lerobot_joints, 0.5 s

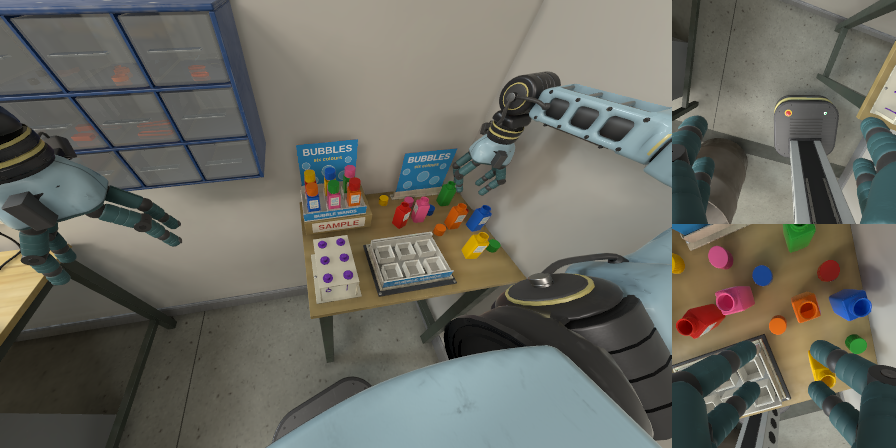R joints 31 105 -34 93 -77 85 -59, 373 -562 198, 4 0 -100, -60 -80 -3, 40, tips 19 -28 131, 19 28 131, -19 28 131, -19 -28 131. L joints 119 44 -94 105 -66 100 -27, 423 151 316, 0 0 -100, 0 -100 0, 112, tips 19 66 131, 19 -66 131, -19 -66 131, -19 66 131. Torso joints 659. Base. Camera 122 -37 576, 58 -30 -76, -46 -89 0
{"right_j1.pos": 30.7, "right_j2.pos": 105.2, "right_j3.pos": -33.8, "right_j4.pos": 92.9, "right_j5.pos": -76.8, "right_j6.pos": 84.6, "right_j7.pos": -58.9, "right_grip.pos": 36, "right_thumb_x.pos": 18.6, "right_thumb_y.pos": -28.3, "right_thumb_z.pos": 131.0, "right_index_x.pos": 18.6, "right_index_y.pos": 27.8, "right_index_z.pos": 131.2, "right_middle_x.pos": -18.6, "right_middle_y.pos": 27.8, "right_middle_z.pos": 131.2, "right_ring_x.pos": -18.6, "right_ring_y.pos": -27.8, "right_ring_z.pos": 131.2, "left_j1.pos": 118.8, "left_j2.pos": 43.6, "left_j3.pos": -93.6, "left_j4.pos": 104.7, "left_j5.pos": -65.5, "left_j6.pos": 100.3, "left_j7.pos": -27.3, "left_grip.pos": 100, "left_thumb_x.pos": 18.6, "left_thumb_y.pos": 66.1, "left_thumb_z.pos": 131.0, "left_index_x.pos": 18.6, "left_index_y.pos": -66.1, "left_index_z.pos": 131.1, "left_middle_x.pos": -18.6, "left_middle_y.pos": -66.1, "left_middle_z.pos": 131.1, "left_ring_x.pos": -18.6, "left_ring_y.pos": 66.1, "left_ring_z.pos": 131.0, "t1.pos": 659.0, "forward.pos": 0.0, "left.pos": 0.0, "turn_left.pos": 0.0}

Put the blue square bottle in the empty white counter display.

{"right_j1.pos": 30.2, "right_j2.pos": 100.1, "right_j3.pos": -42.9, "right_j4.pos": 76.7, "right_j5.pos": -78.5, "right_j6.pos": 76.3, "right_j7.pos": -129.6, "right_grip.pos": 37, "right_thumb_x.pos": 18.6, "right_thumb_y.pos": -28.8, "right_thumb_z.pos": 131.1, "right_index_x.pos": 18.6, "right_index_y.pos": 28.7, "right_index_z.pos": 131.4, "right_middle_x.pos": -18.6, "right_middle_y.pos": 28.7, "right_middle_z.pos": 131.4, "right_ring_x.pos": -18.6, "right_ring_y.pos": -28.7, "right_ring_z.pos": 131.4, "left_j1.pos": 118.8, "left_j2.pos": 43.6, "left_j3.pos": -93.6, "left_j4.pos": 104.7, "left_j5.pos": -65.5, "left_j6.pos": 100.4, "left_j7.pos": -27.3, "left_grip.pos": 100, "left_thumb_x.pos": 18.6, "left_thumb_y.pos": 66.1, "left_thumb_z.pos": 131.0, "left_index_x.pos": 18.6, "left_index_y.pos": -66.1, "left_index_z.pos": 131.1, "left_middle_x.pos": -18.6, "left_middle_y.pos": -66.1, "left_middle_z.pos": 131.1, "left_ring_x.pos": -18.6, "left_ring_y.pos": 66.1, "left_ring_z.pos": 131.0, "t1.pos": 659.0, "forward.pos": 0.0, "left.pos": 0.0, "turn_left.pos": 0.0}
